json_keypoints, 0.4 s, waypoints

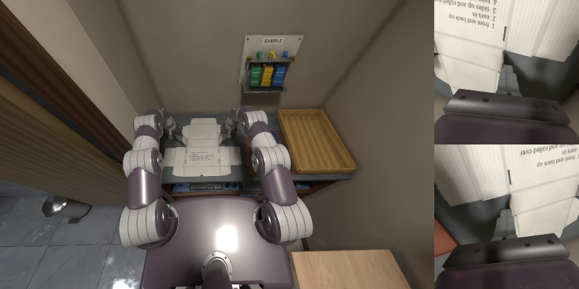R 591 -61 916, 1 26 -97, 1 97 26, 0. L 592 228 915, -1 -25 -97, 0 97 -25, 0. Base. Camera 16 -1 1707, 55 -1 -83, -2 -100 0
{"right": {"points": [590.0, -92.4, 1031.6, 591.2, -70.8, 913.2, 591.3, -51.4, 918.4]}, "left": {"points": [592.5, 258.5, 1030.8, 591.7, 237.6, 912.2, 591.7, 218.3, 917.3]}, "base": [0.0, 0.0, 0.000]}

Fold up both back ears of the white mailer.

{"right": {"points": [590.4, -41.0, 1018.7, 591.7, -17.5, 900.6, 591.9, 2.0, 906.2]}, "left": {"points": [592.1, 206.2, 1018.6, 591.0, 183.9, 900.3, 591.0, 164.6, 905.6]}, "base": [0.1, 0.0, 0.000]}
